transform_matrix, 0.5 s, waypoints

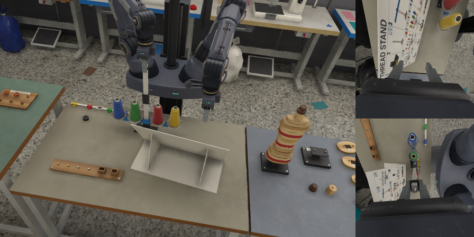R 324 -70 397, 0 0 -100, -100 0 0, 21. L 477 223 318, 0 0 -100, -100 0 0, 60. Base. Camera 1329 175 1099, -71 -6 -70, -14 99 6
right matrix: 0.004 -1.000 0.004 0.324 -1.000 -0.004 -0.004 -0.070 0.004 -0.004 -1.000 0.397; gripper: 0.021
left matrix: -0.003 -1.000 -0.002 0.477 -1.000 0.003 0.004 0.223 -0.004 0.002 -1.000 0.318; gripper: 0.060
base: 0.000 0.000 0.000

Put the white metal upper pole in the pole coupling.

right matrix: 0.003 -1.000 0.004 0.324 -1.000 -0.003 -0.004 -0.070 0.004 -0.004 -1.000 0.384; gripper: 0.000
left matrix: -0.003 -1.000 -0.003 0.478 -1.000 0.003 0.004 0.223 -0.004 0.003 -1.000 0.317
